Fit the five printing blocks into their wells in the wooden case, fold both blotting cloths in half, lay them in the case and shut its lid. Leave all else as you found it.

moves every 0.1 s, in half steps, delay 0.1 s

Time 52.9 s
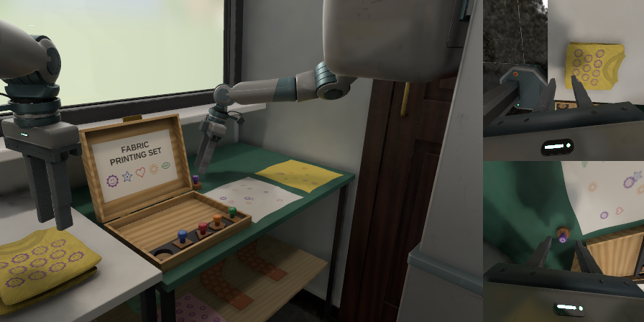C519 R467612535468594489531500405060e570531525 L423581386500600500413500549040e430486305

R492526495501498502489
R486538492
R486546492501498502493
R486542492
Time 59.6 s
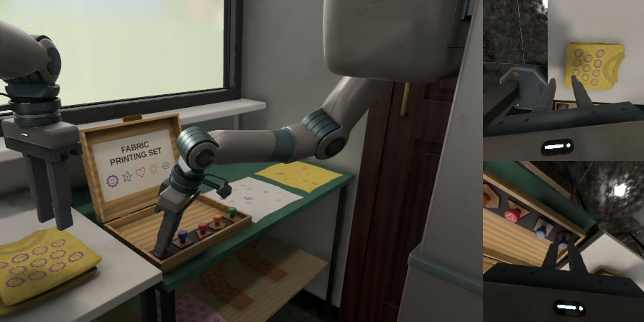C519 R457620429467594510472500404022e553559465 L423581386500600500413500549040e430486305

hold
hold
R503498501500500500511
hold
R502496499
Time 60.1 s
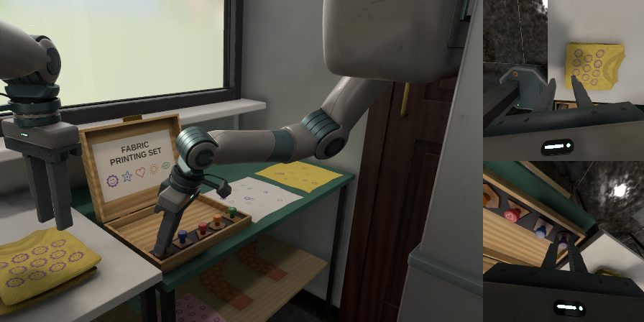C519 R457620429467594510472500404033e553559465 L423581386500600500413500549040e430486305

hold
R502496499
R503486501
R503472501
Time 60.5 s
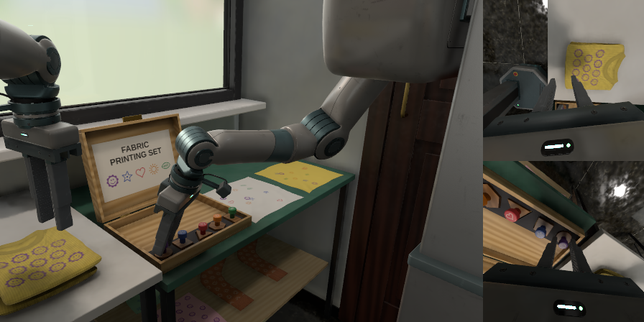C519 R457620429467594510472500404033e553559465 L423581386500600500413500549040e430486305

R503448501498504501500
R503428501498508501504
R504414500496516500500e478488500
R504406500495526498500e464478507
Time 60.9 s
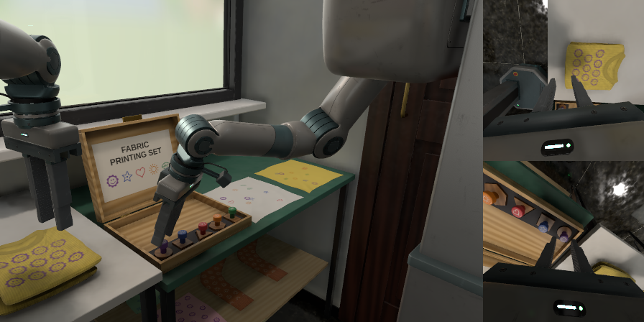C519 R457610429467594510469499405037e552558465 L423581386500600500413500549040e430486305

R504408500494532496500e457474506
R504414500494534496503e455470505
R504428500494530496500e461476500
R504444500495524498500e471482498
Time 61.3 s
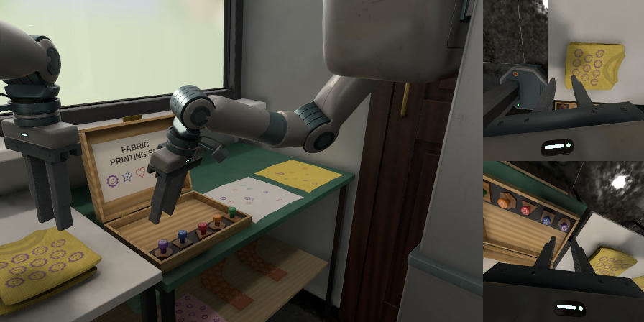C519 R458597429471595512453497412040e546554466 L423581386500600500413500549040e430486305

R503464501
hold
hold
R502496499500502500500
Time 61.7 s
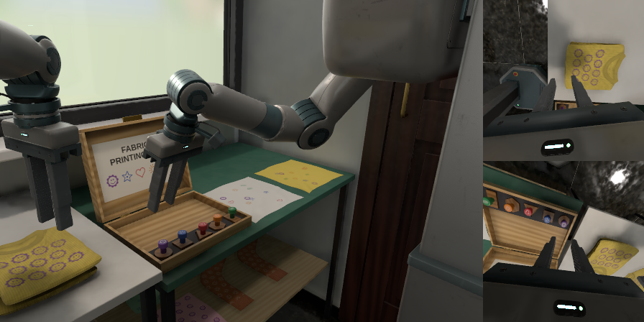C519 R458592429472595512448496415040e544553466 L423581386500600500413500549040e430486305

hold
hold
hold
Re488486520
Re478474538
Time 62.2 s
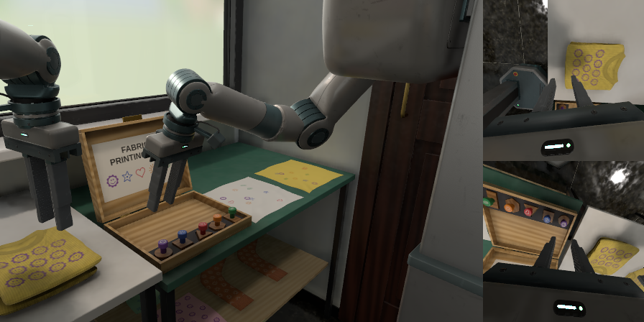C519 R458592429473595512447496415040e544553466 L423581386500600500413500549040e430486305

Re471464552
Re470464550
hold
hold
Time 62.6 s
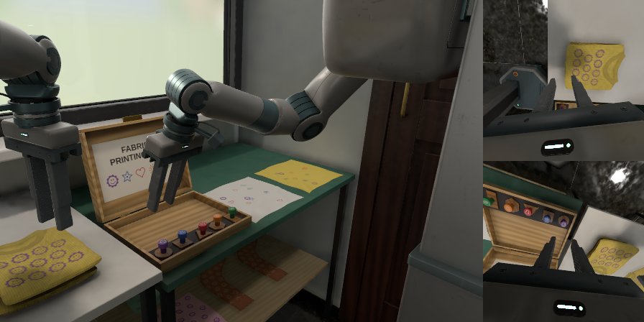C519 R458592429472595513447496415040e540547474 L423581386500600500413500549040e430486305

R504498500
hold
hold
hold
B500500499
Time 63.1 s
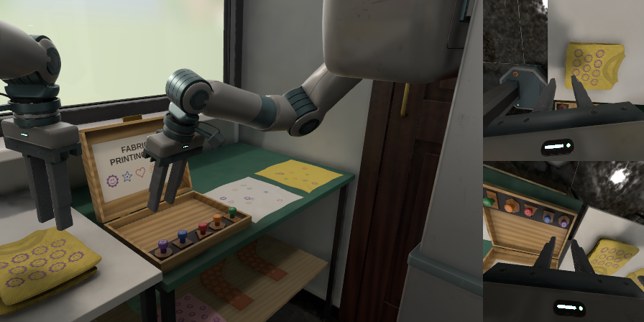C519 R458592429473595512447496415040e539547475 L423581386500600500413500549040e430486305

B501498491
B502495475
B503491456
B504489443
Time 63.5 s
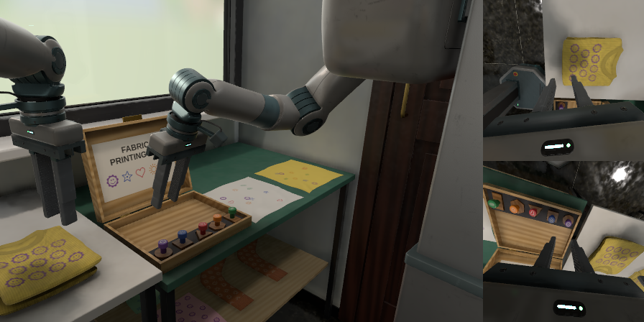C519 R461592437474595515442496419040e546547479 L424581396501600501416500554040e426486316

B504488438
B504488441
B503490452
B502494470
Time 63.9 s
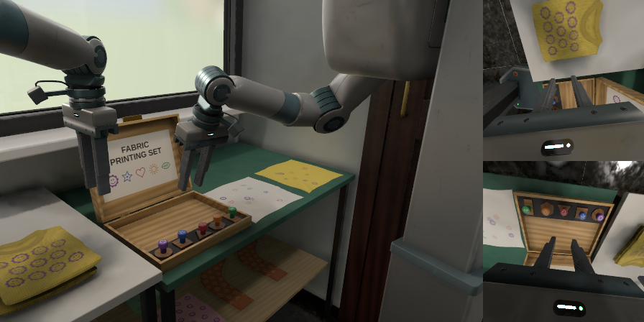C519 R473593461476595518429495430040e563547486 L429581426500600500426500567040e418486346

hold
hold
hold
hold
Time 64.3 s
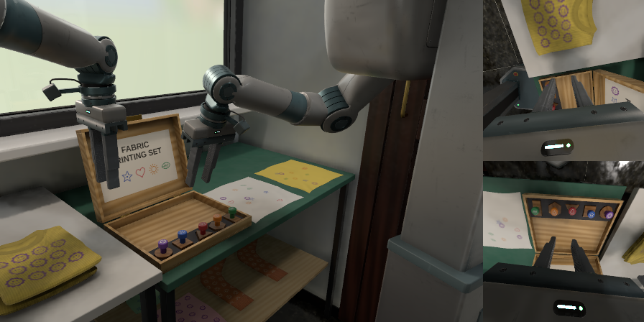C519 R474592462476595519428496431040e564547487 L430581428501600500427500569040e417486349

hold
hold
hold
hold
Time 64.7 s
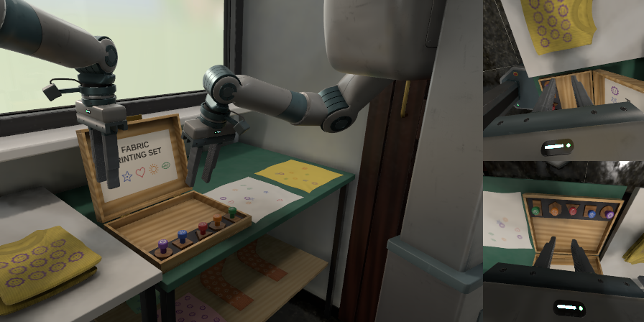C519 R474592463476595519428496431040e565547487 L430581429500600500428500569040e417486350

hold
hold
hold
hold
R511500511498506501500 L512500508
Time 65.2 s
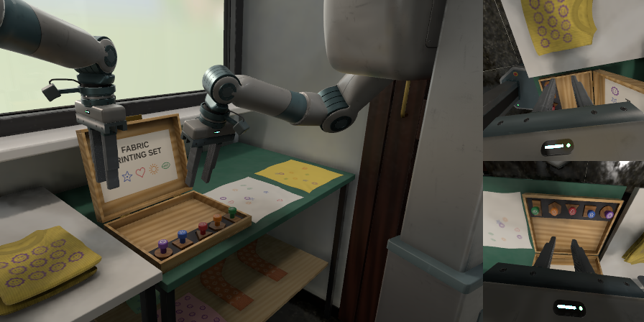C519 R474592463476595519428496431040e565547487 L430581429501600500427500569040e417486349

R519502523497514499500 L522506519
R534506543494526500500 L538512537
R544508558493536498500 L552518551
R555510571491542499500 L562520562500498500500
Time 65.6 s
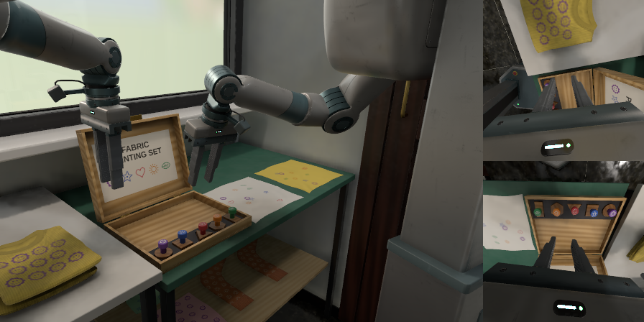C519 R477593466478596519422495437040e568549488 L433582432501600500427500569040e417491354

R560510578490546497500 L567522569
R561510580489548498500e550516519 L570524570
R561510580489548498500e548514520 L570524570
R561512580489548498500e548514520 L570524570
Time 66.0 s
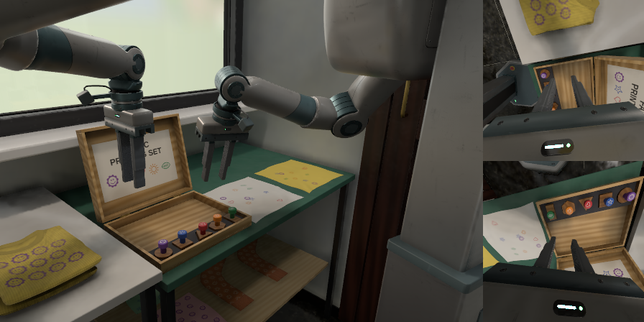C519 R486595479484597518409492459040e576552491 L443586443501600500427500568040e417501366

R560512578491548499500e547514516 L570524570501498502500
R561512580490550497500 L570524570
R561510580490550497500 L570524570
R562512579490548497500 L570524570
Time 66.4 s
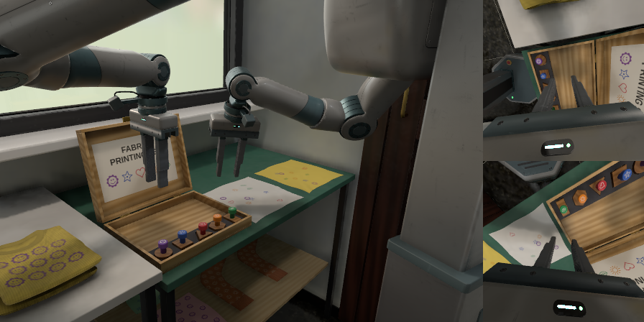C519 R495597491489598516402492485040e584554493 L454590454500600500426500568040e420511379

R562512579490548497500 L570524570500498500500
R561512580491548499500 L570524570
R560510578491548499500 L570524570
R560512578489548500500e536502516 L570524570
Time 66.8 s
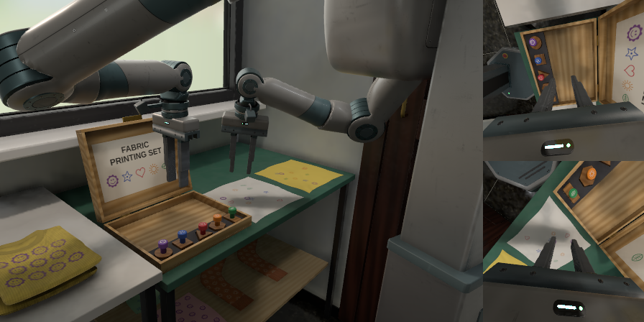C519 R504599504494599512401493511040e591556494 L464594465500600500426500567040e425520393

R560510578489548498500 L570524570
R560510578489548498500 L570524570
R557512577490548497500 L568524570501498502500
R557516575490548497500 L567526569
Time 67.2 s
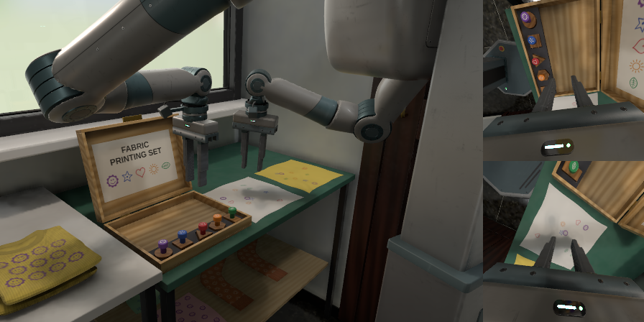C519 R513601516497600507407495537040e596556497 L475599476500600500426500567040e432527406

R556520573490548497500 L565530569
R558530572491544499500 L563540568e553528578
R558542572493538498500 L561550571
R558558572496528500500 L558566572500502500500
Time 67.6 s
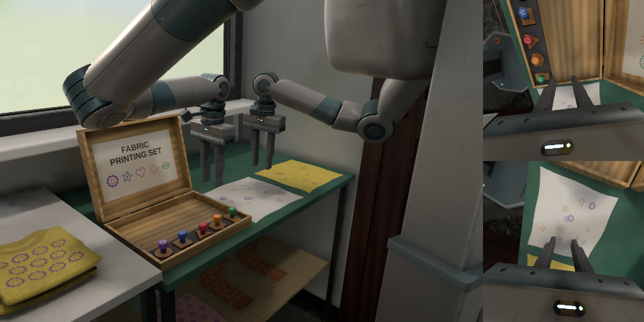C519 R522605528500600501420499560040e600556498 L485604487500600500425500566040e440532418

R554570569e536498516 L554574569
R545566556500508500500e531498514 L543570556502504499500
R535554540e524498512 L531556542
R521532522 L517534523
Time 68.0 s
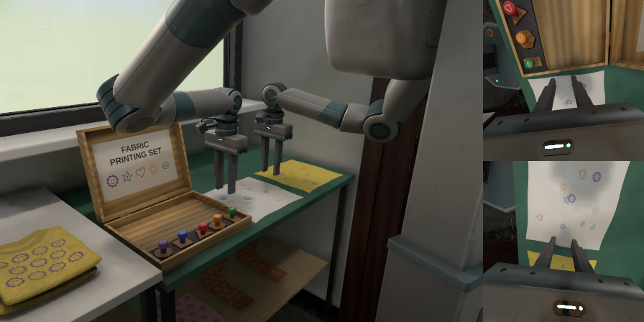C519 R530615538500600499426501567040e605556500 L493615498500600499426501567040e450537427

R510516509
hold
hold
hold
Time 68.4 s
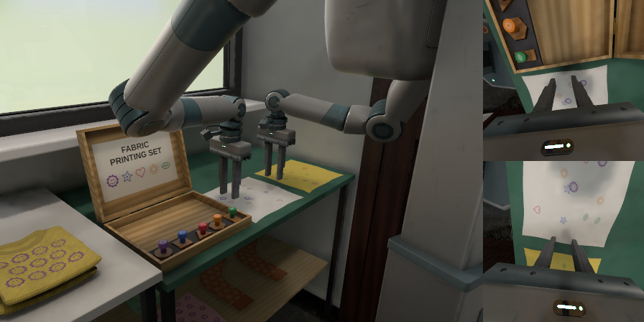C519 R531619540500600500426500567040e606556500 L494619500500600500426500568040e451538428

hold
hold
R502512499501502502500 L502512499
R503526501 L503526501
R503538501 L503540501
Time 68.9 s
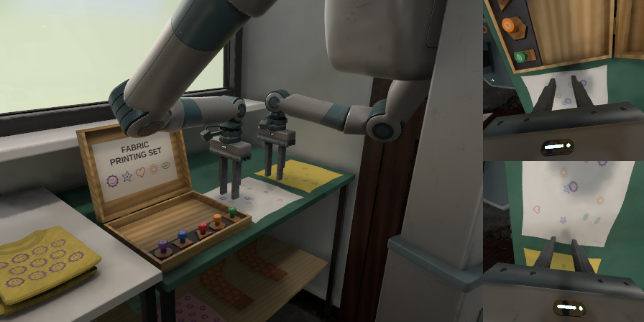C519 R532620541500600500427500568040e607557500 L494620500500600500426500568040e452538428

R503542501502502499500 L503544501
R503540501 L504540499
R502534499 L504534499
R502522499 L501522497
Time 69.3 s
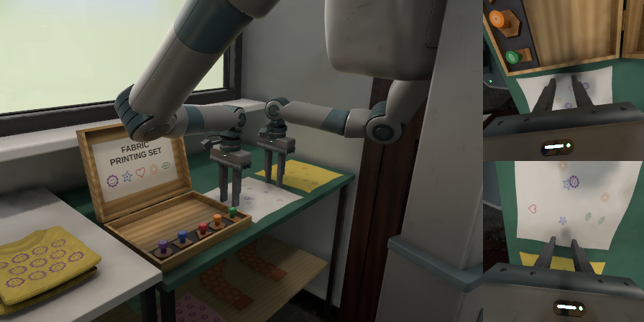C519 R532627541500600500427500568040e606557498 L494627501500600500426500568040e454540428

R499512498501500502490 L501512497501502502490
L500504500
R499504496500500500490 L502504499500500500490
R499504498 L500504500
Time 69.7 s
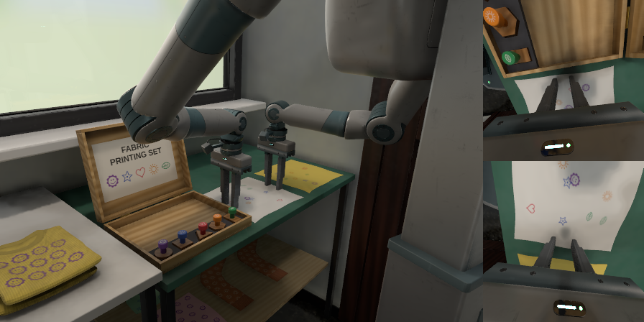C519 R532628541500600501427499568040e606557498 L495628501500600500427500568020e455541428

L497504499500500500490
hold
R501504497501500502490 L499504498500500500495
R501504497501500502490 L499504498500500500495
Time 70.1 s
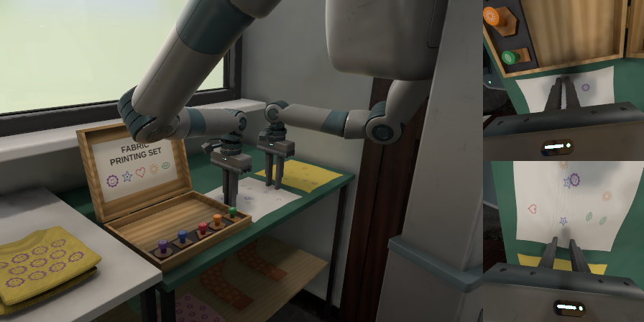C519 R532628541500600501427500568027e605557498 L495628501500600500427500568000e455541428

R501504497500500500490
R502504499500500500490
R500504500500500500491
R500504500500500500494
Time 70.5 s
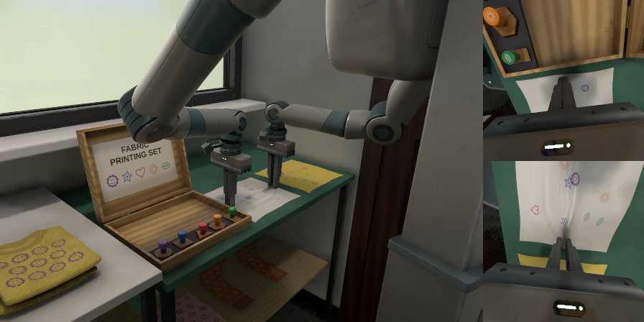C519 R532628541500600501427500568009e605557498 L495628501500600500427500568000e455541428

hold
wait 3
L499494496
L499484496
L499474496
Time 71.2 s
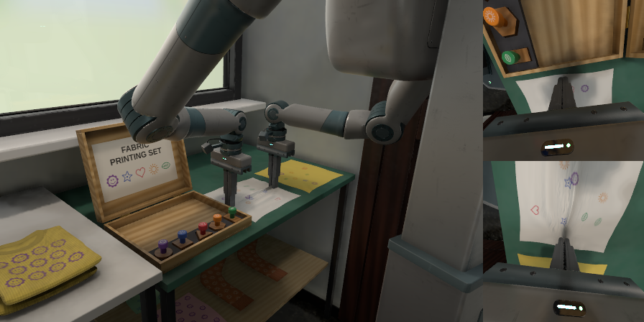C519 R532628541500600500427500568003e605557498 L495628500500600500427500568000e455541428

L499466498500498500510
L499468498
L499474498500500500536
L500482500
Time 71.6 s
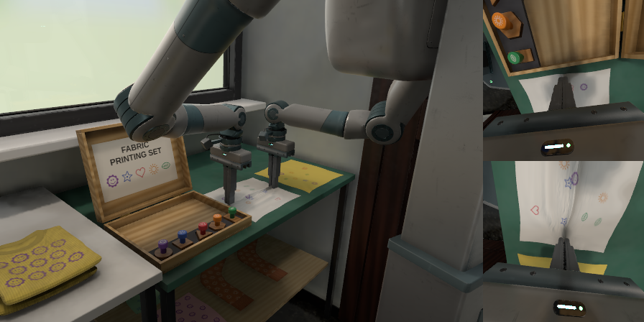C519 R532628541500600500427500568003e605557498 L494624500500600500426500568000e453539428

L502490499500500500540
L502508499
L501526497
L501538497
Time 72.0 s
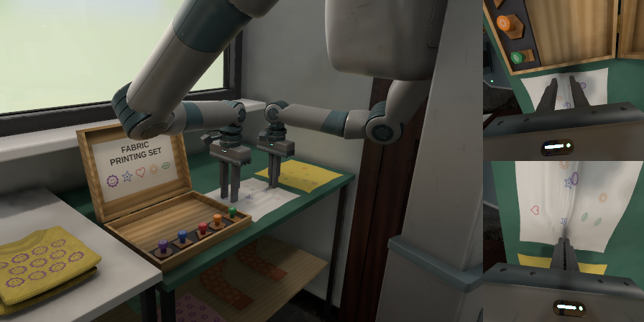C519 R532628541500600500427500568003e605557498 L494623500500600500426500568040e453539428

L502538499
L500526500
L500514500500500500490
L500506500
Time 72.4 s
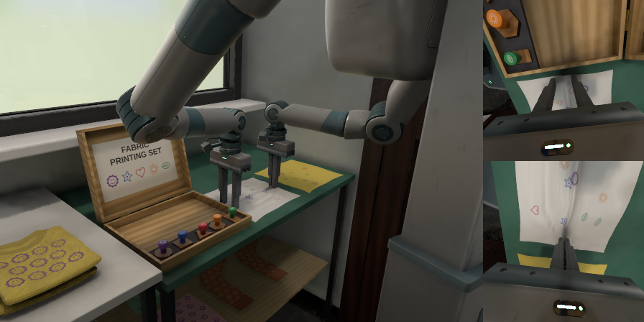C519 R532628541500600500427500568003e605557498 L494628500500600500426500568039e455541428

L502506499500500500490
hold
L501506497500500500490
hold
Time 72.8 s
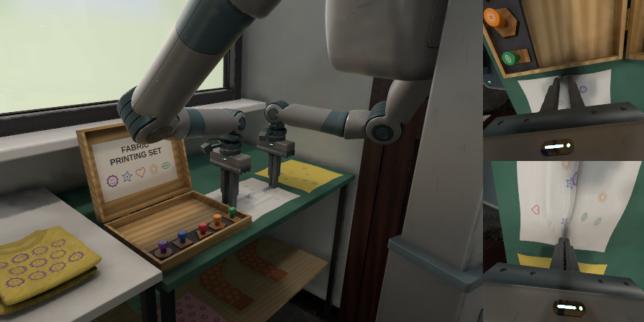C519 R532628541500600500427500568003e605557498 L494628500500600500426500568011e455541428

L501506497500500500495
L501506497500500500495
L500506496
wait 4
R499484503504498505500 L499484498503500503500
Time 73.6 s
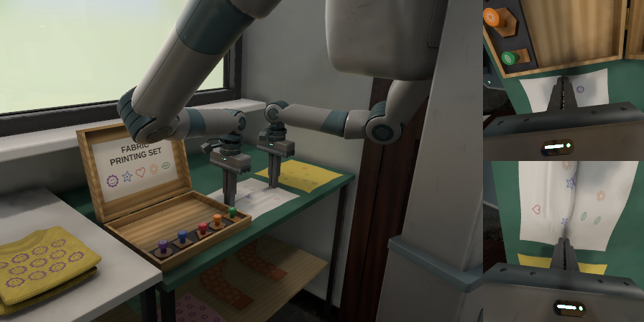C519 R532628541500600500427500568003e605557498 L494628501500600500426500568003e455541428

R494460507506498510500 L496460500507498508500
R482420515513496517500 L488420509512496515495
R471388524516496520500e522490519 L477388519516496520500
R459370537519496523500e511482528 L463370533519496523500
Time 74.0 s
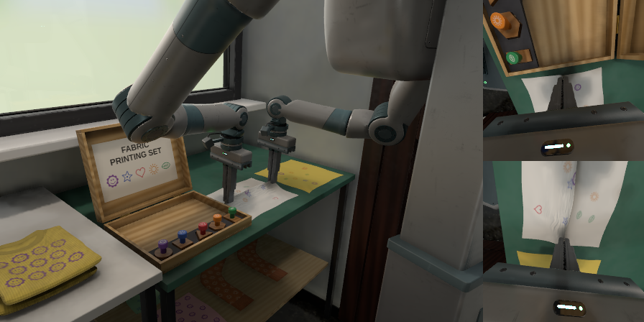C519 R529619543493600506426491567003e609558499 L493619502494600505426492566002e452539427

R450366547519498523500e496476534 L450366543520498524500
R440370555520498524500e485474534 L439370553522500524500
R437390554522500524500e483478528 L437390554520500524500
R457458538519500521500 L455458539519500523500
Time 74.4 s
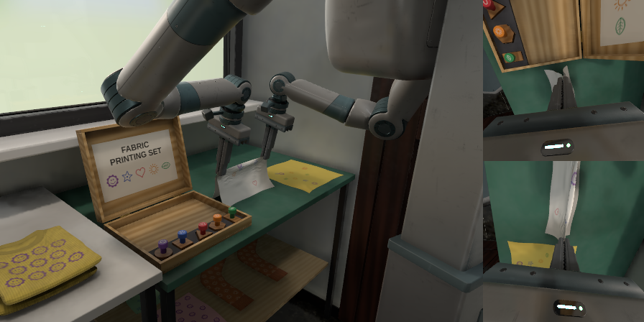C519 R521599551481597516428475564003e608554504 L484599509481597517427475564002e446531430

R483534513515500518500 L483534513515500518500
R523590481511500513500 L522588479511500513500e529544480
R551606455508500510500 L551604455508500510500e539558472
R564596443507500508500 L566594443507500508500e541558472
